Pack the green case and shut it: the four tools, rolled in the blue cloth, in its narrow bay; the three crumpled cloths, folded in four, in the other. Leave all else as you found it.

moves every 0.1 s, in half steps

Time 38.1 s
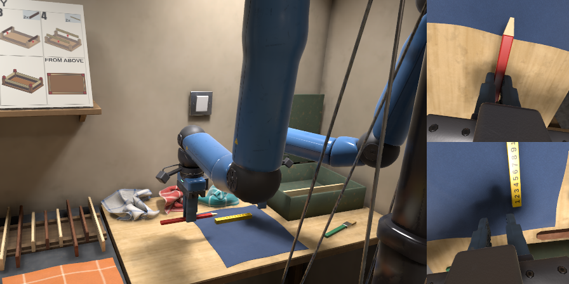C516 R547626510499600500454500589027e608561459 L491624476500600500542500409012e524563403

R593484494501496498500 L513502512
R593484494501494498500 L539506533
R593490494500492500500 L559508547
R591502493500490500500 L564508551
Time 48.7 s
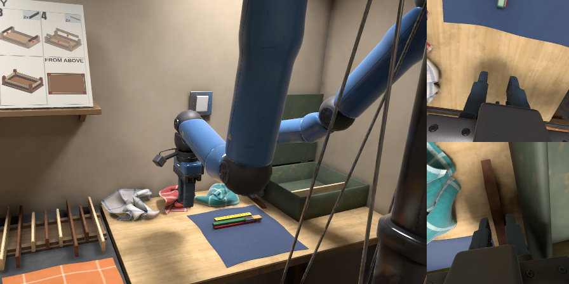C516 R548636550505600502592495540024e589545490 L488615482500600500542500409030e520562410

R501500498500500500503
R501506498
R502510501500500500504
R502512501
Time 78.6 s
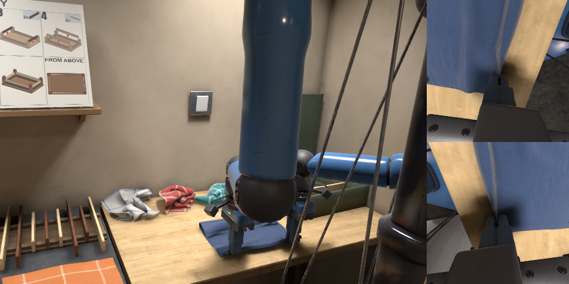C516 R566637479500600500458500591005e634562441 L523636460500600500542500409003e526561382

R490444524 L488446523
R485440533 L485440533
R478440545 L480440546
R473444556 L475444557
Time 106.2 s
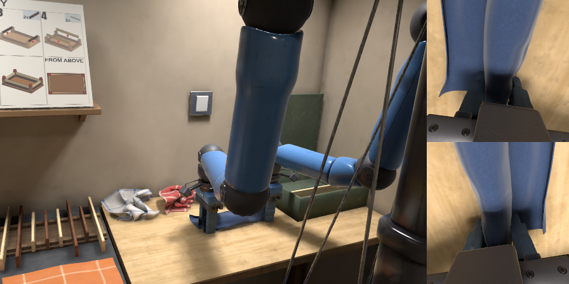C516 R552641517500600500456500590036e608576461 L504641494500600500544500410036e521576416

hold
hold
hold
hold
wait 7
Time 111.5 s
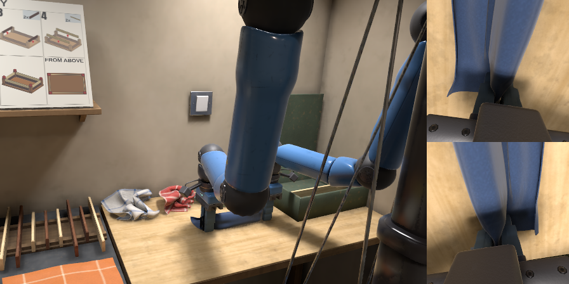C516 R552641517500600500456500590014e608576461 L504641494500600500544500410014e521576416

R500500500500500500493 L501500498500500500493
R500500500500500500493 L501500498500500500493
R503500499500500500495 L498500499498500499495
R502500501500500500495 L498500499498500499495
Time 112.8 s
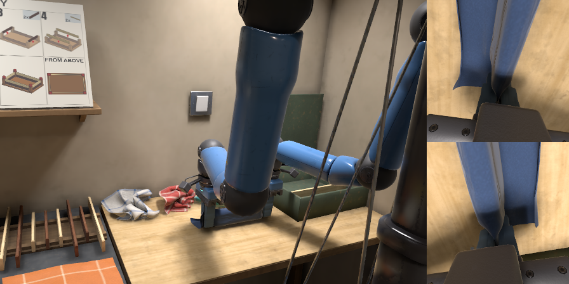C516 R552637517500600500456500590008e608576461 L504637494500600500544500410009e521576416

R500482500 L500482500
R500482500 L500484500
R500484500 L500484500
R502490501
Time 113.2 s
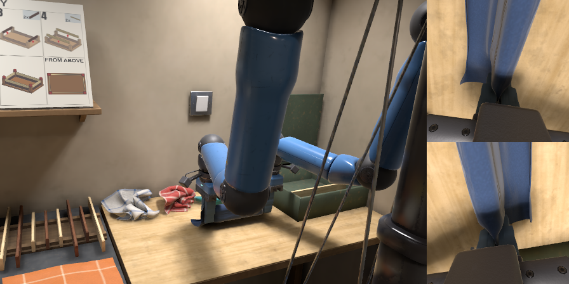C516 R552634517500600500456500590008e608576461 L504634494500600500544500410009e521576416

hold
hold
hold
R501490496502500501500 L502488494502500501500
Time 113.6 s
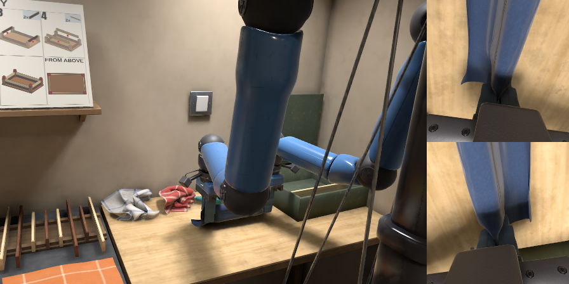C516 R552633517500600500456500590008e608576461 L504633494500600500544500410009e521576416

R504478491 L506478490
R507474488502500501500 L507476488502500501500
R512474487504500501500 L509472488504500501500
R517464485504500501500 L517464485504500501500
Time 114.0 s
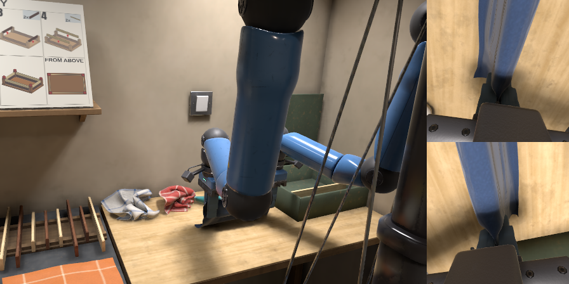C516 R554627515499600503456497590008e611577458 L506627492499600502544503410009e522577413

R523456481504500501500 L523458479504500501500
R529460477506500502500 L529460475506500502500
R536466475506500502500 L536464474506500502500
R548468478504498500500 L547466474504498500500
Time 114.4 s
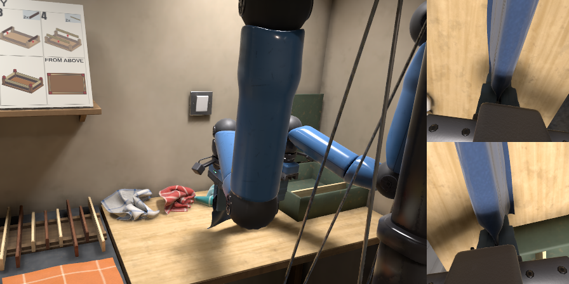C516 R561619510497600507456493589008e617578452 L514619486497600507544507411009e524578406

R559470481506498496500 L558470478508498497500
R566476486509498495500 L565476483509498495500
R568482493507500494500 L567482488507498494500
R564488502504500495500 L565488498504500495500
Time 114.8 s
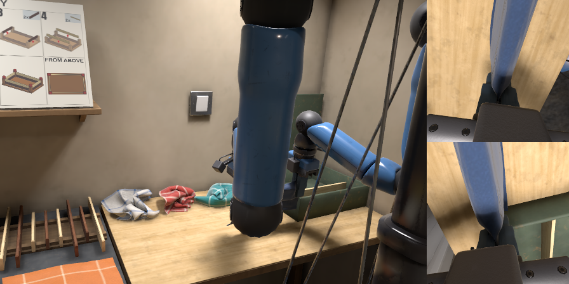C516 R575614507500599512455490589008e625578444 L528614483500599512545511412009e525578399

R560494511504500495500 L561494509502500494500
R557496519504500495500 L558496517503500493500
R558498521502498494500 L558498521503498493500
R561500525502498494500 L562500523502498494500
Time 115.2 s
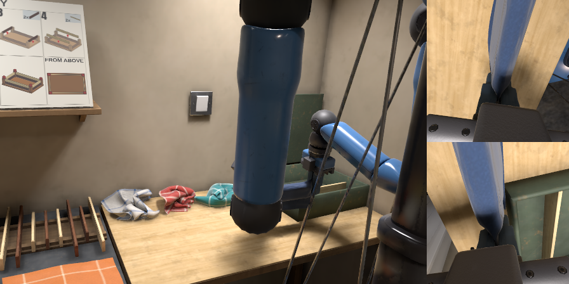C516 R588613511503599514453490588008e627577439 L541613487504599514547511412009e526578402

R565500526502500494500 L563500525502500494500
R564498528502500494500 L565498526502500494500
R564498530504500495500 L566498529502500494500
R564498530504500495500 L564500530
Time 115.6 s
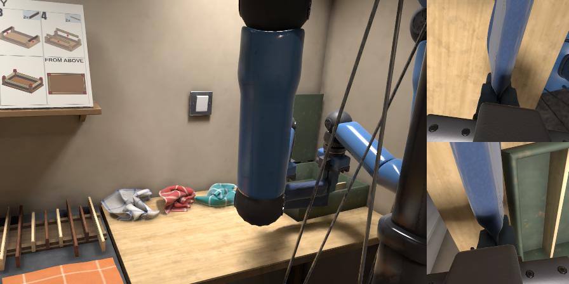C516 R603613517506599515453489588008e626577437 L556613492507599515547510412009e528577409

R564500530502500494500 L563500532501500496500
R563500532503500493500 L562498533504500495500
R562500533 L562498533504500495500
R562500533502500494500 L562500533502500494500
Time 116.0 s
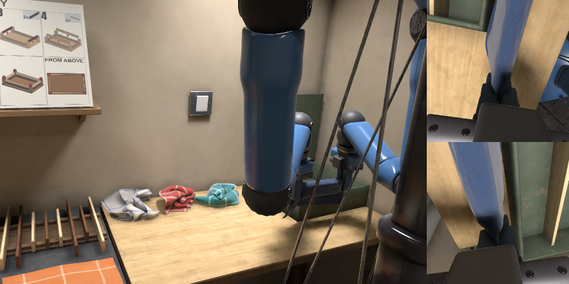C516 R616613524510598517452490587008e623577438 L570613499510598517547511412009e533576417

R561498535502500494500 L561500535500500494500
R561498537502502494500 L561500537500500494500
R559500536502502494500 L558500538502500494500
R552500536500500496500 L550498537501500496500
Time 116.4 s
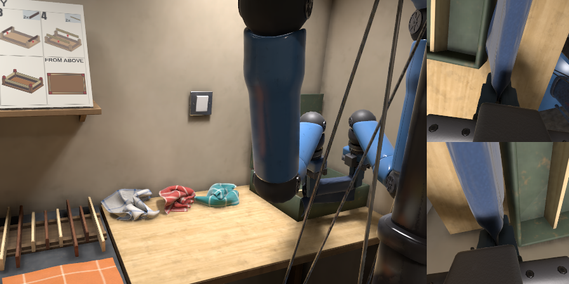C516 R630613532513598518453491588008e622578444 L583613507513598518547509412009e539572426

R543498537 L543498537500500496500
R531498547497500497500 L530500549497500497500
R516500558495502496500 L515500560495500496500
R498500559495502496500 L496500563495500496500
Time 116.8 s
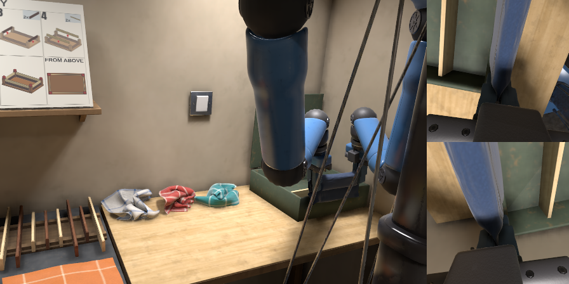C516 R635613543516598515453494588008e622577456 L589613518516598515547506412009e545567437

R485502554 L483500558497500497500
R482502540 L480500544
R485500526498500499500 L484500528
R487500521 L487500523500500500500
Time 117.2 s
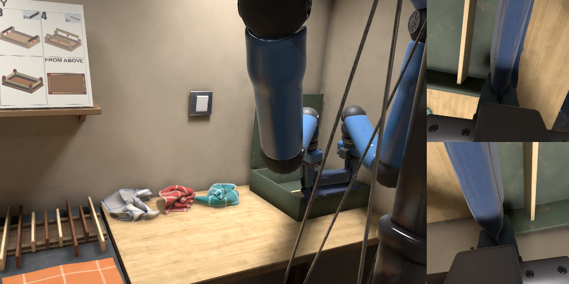C516 R632613552517598513453497588008e622576466 L585613527516598513547504412009e545563445

R491502518 L488502519498500499500
R496502511 L493500512
L496500505
hold
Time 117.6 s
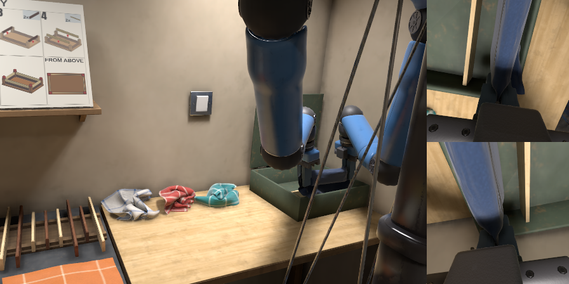C516 R631614554517598513453497588008e621575469 L584614529517598512547503412009e545561448

hold
hold
hold
L500500500
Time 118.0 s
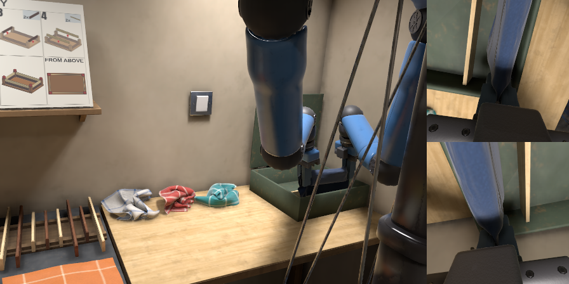C516 R631614554517598513453496588008e621575469 L584614529517598513547503412009e545561448

hold
hold
R500498500
hold
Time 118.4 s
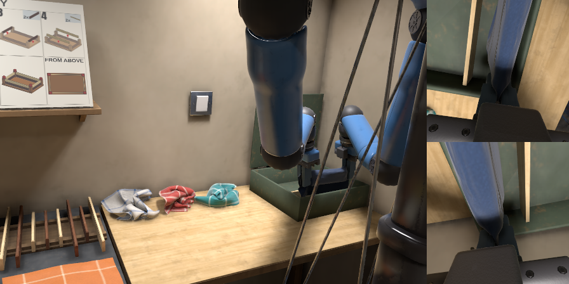C516 R631614554517598513453496588008e621575469 L584614529517598513547503412009e545561448

hold
R500500500
hold
hold
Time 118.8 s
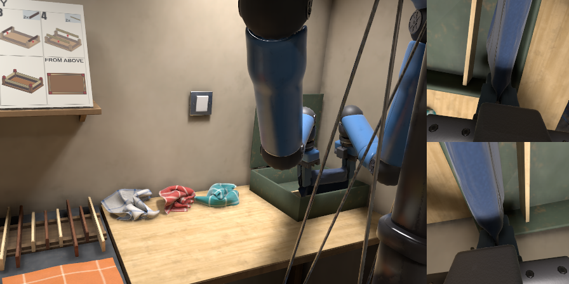C516 R631614554517598513453496588008e621575469 L584614529517598513547503412009e545561448

hold
hold
hold
hold
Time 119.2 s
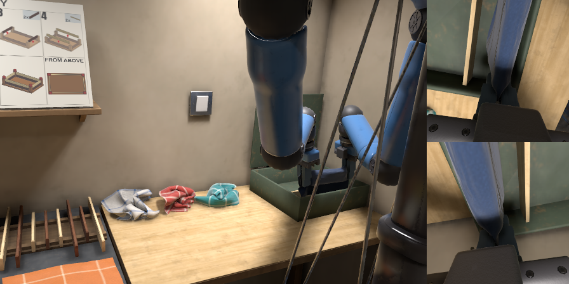C516 R631614554517598513453496588008e621575469 L584614529517598513547503412009e545561448

hold
hold
hold
hold
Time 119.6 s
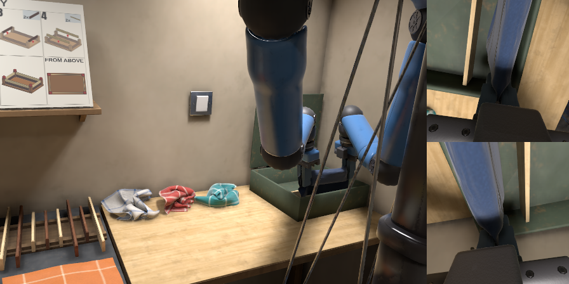C516 R631614554517598513453496588008e621575469 L584614529517598513547503412009e545561448

hold
R501512496499500497500 L501512496
R504528495497500497500 L502526494497500497500
R502538494496500499500 L502536494495502496500
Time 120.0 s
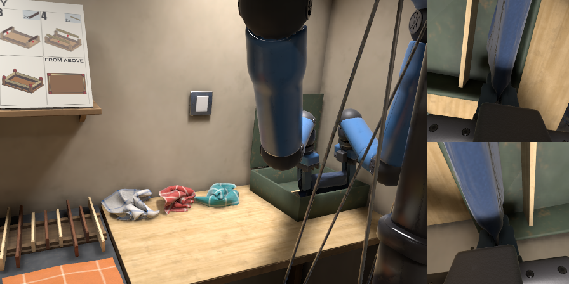C516 R631618553518598511453498588008e621575468 L585618528518598511547501412009e545561447

R501542496496500499500 L501540496
R501542498 L501542498498500499500
R499538504 L499540504
R494536510 L494534510
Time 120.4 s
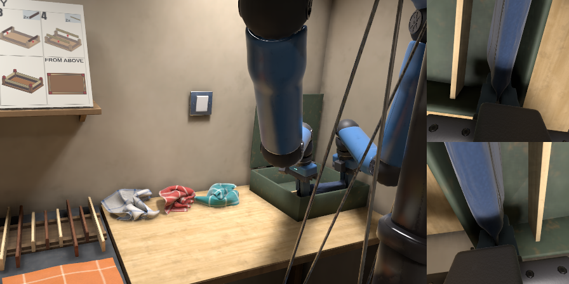C516 R631627554519598510453500588008e621575468 L584627529518598509547500412009e545560449

R491534516 L491532516
R491530518 L491530518
R491526518 L491526518
R492524514 L492524514
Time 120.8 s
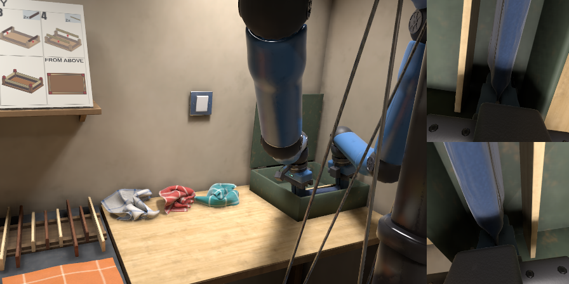C516 R629634558519598510453500588008e621575472 L582634533518598509547500412009e545557454

R494522509 L494520510
R499516504 L499516504
R500510500500500500519 L500510500500500500518
R501506498 L501506498
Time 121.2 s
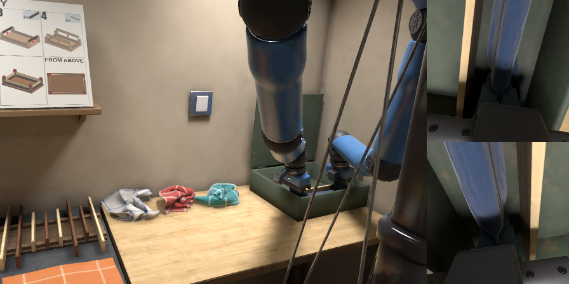C516 R628637559519598510453500588008e620574473 L582637534518598509547500412009e546554457

hold
hold
R500500500
hold
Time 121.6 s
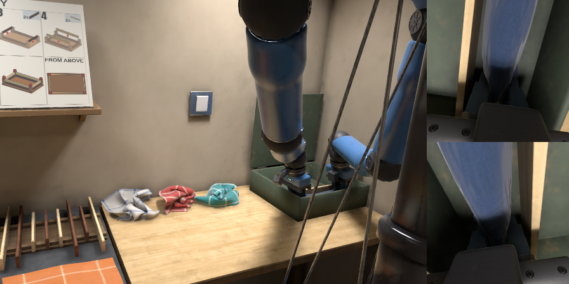C516 R628638559519598510453500588027e620574473 L582637534518598509547500412027e546554457

hold
hold
hold
hold
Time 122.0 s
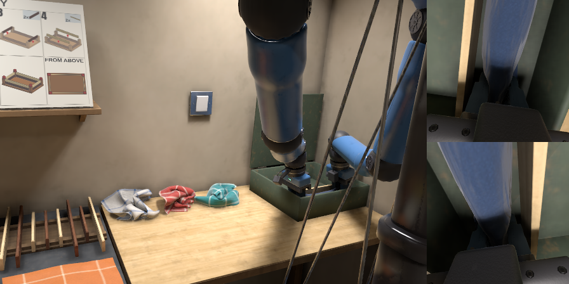C516 R628638558519598510453500588027e620574473 L582637534518598509547500412027e546554457

hold
hold
hold
hold
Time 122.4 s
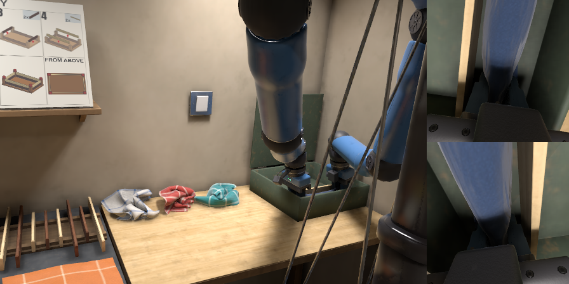C516 R628638558519598510453500588027e620574473 L582637534518598509547500412027e546554457

hold
hold
hold
hold
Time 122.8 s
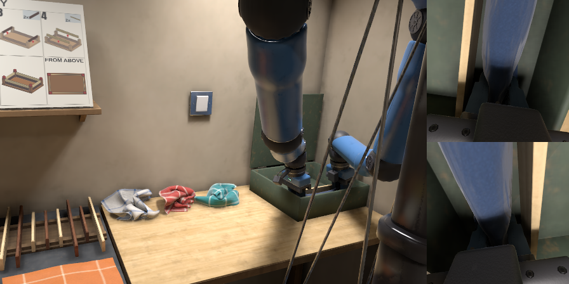C516 R628638558519598510453500588027e620574473 L582637534518598509547500412027e546554457

hold
hold
hold
hold
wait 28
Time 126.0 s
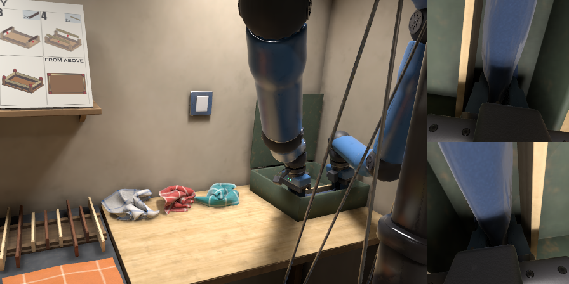C516 R628638558519598510453500588027e620574473 L582637534518598509547500412027e546554457

R500496500 L500498500
R501486498 L501486498
R501474498 L501474498
R501462496 L501462496
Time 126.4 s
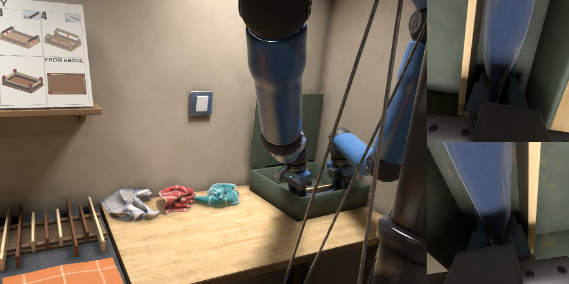C516 R628634558519598510453500588027e621574473 L582633533518598509547500412027e546555455

R501452496500500500503 L502452494500500500503
R501444496 L502444494
R502438494500500500507 L501438496502500501507
R504438495505500504500 L501438496506500502500
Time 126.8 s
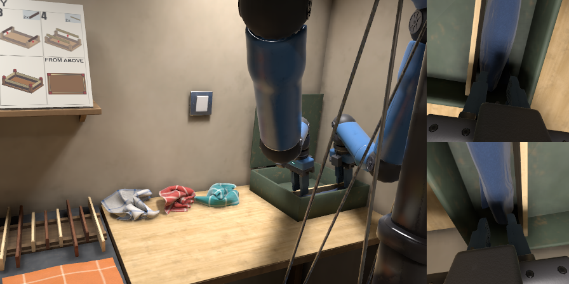C516 R629621557518598511453499588033e621574472 L582620533518598511547501412034e545558452

R503446497509500506500 L501448496509498504500
R501468498 L501468498
R499490497502500501500 L501490498
R500500500
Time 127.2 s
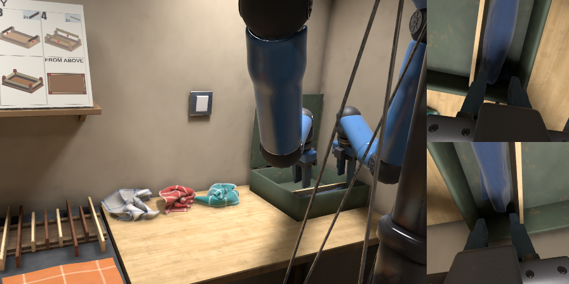C516 R629615557516598515453495588034e621575471 L583615532516598515548505412034e544560449

hold
hold
hold
hold
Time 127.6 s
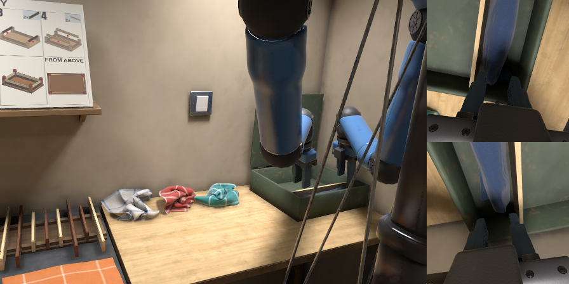C516 R629615557516598514453495588034e621575470 L583615532516598514548505412034e545560449

R480494492500506504505 L480494492499494502505
R457486483501514507515 L457490485499484504513
R435480474503522510500 L437486479497476503500
R421476466503528514518 L422484475497470503521
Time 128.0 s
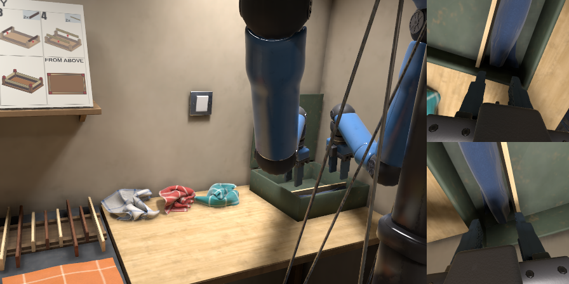C516 R618612553511598514465491593055e620575468 L572612529512598515559505420043e541563445

R417478465503530514500 L416486473497466503500
R418484467501532513506 L421488472496466505511
R422490469501532513500 L422490473496468505500
R426496470500532511506 L424494474497468503505
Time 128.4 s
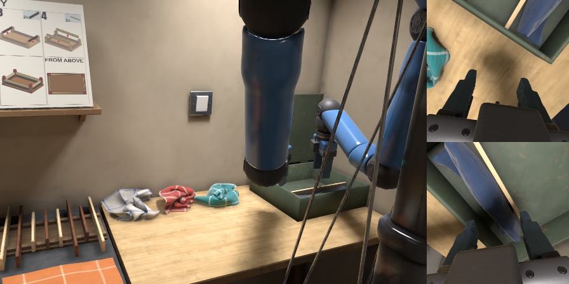C516 R600609545505599514490487599069e617576464 L554610522506599515578505437067e535568438

R426500470499532508500 L427498473497468501500
R424500470499534508505 L427500473497468501505
R425500468499534508500 L429502474498466499500
R426500468497534507505 L431500474496466499505
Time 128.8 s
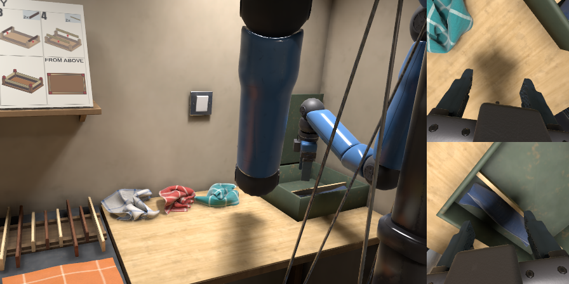C516 R584609538503599512517488598079e615576463 L538610516503599514591503459077e529572432

R428500471497534507500 L431500474496468499500
R429500474498534506504 L431500474498468499505
R429500474498534506500 L431502474498468499500
R429500472499534508504 L432502475498468499504
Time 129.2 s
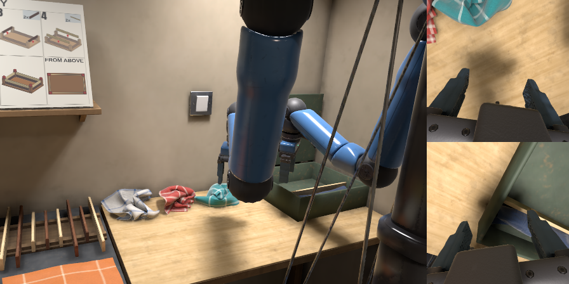C516 R567609532502599510542490590087e610576464 L522610511501599513599501483086e525573427

R429502472499534508500 L433500473498466499500
R429502472498534506503 L435500474497466501503
R431502474498534506500 L435502474497468501500
R431502474499534508500 L436502477498468499503
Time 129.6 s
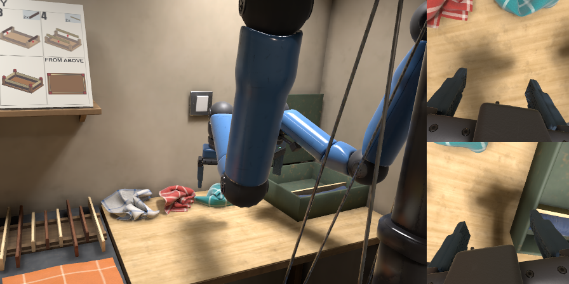C516 R552610526500600509565493576090e605574466 L507610505498599511600501509092e522574423

R432502475499534508500 L436500477498468499500
R432504475497534507504 L439502475498468499500
R434504476498532506500 L441504474498466499500
R437504479500532506500 L443502475498468499500
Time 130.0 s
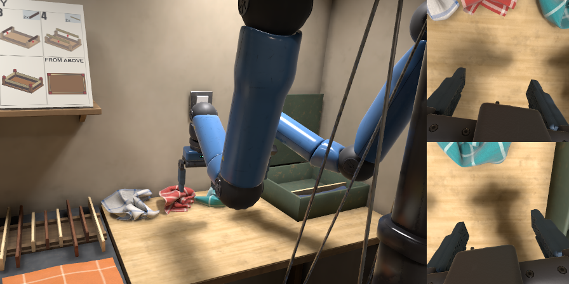C516 R537611521498600508582497557094e598573467 L494611499497600509594500534092e519575421

R448504484500528506500 L452502479498474499500
R462502487499520504500 L465502484498480499500
R480500492499510504500 L481500493
L496498499500498500500
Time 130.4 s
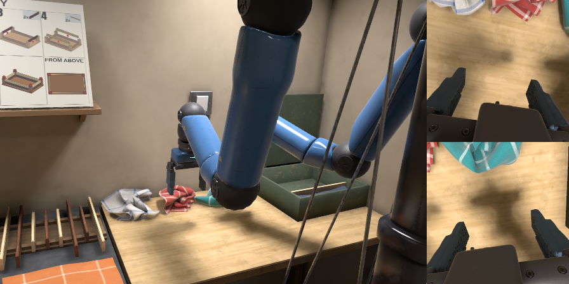C516 R529611518496600508589500546094e594571468 L487611497497600508589500545092e517575420

R503500499500500500500
hold
L500500500
hold
R499500502 L497500501
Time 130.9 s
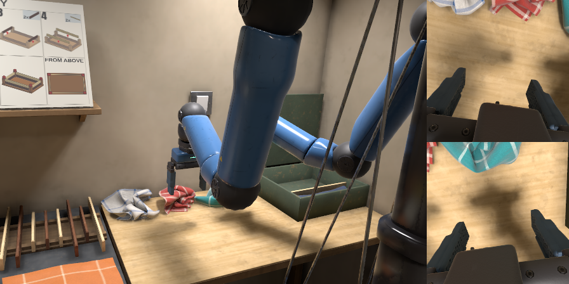C516 R530611518496600508589500546094e594571468 L487611497496600508589500545092e517575420

hold
L499500502
hold
hold
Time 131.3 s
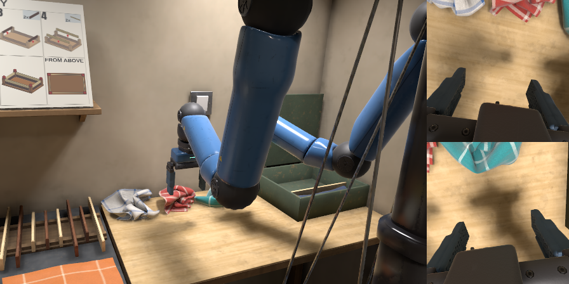C516 R530611519496600508589500546094e594571468 L487611497496600508589500545092e517575421

hold
L492508510498504499490
L483516521496510499470
L474526533496514499500
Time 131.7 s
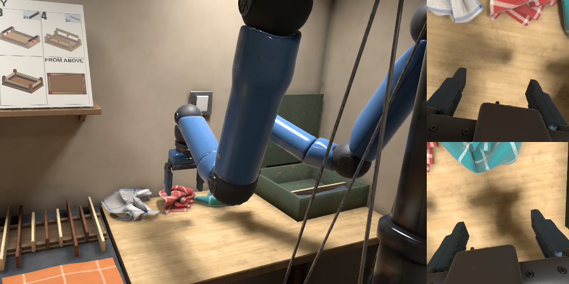C516 R530611518496600508589500546094e594571468 L484614500498600506591500541082e515574424

L469534539494518498460
L468538537494520500472
L470540533494520500477
L473544530494518498500
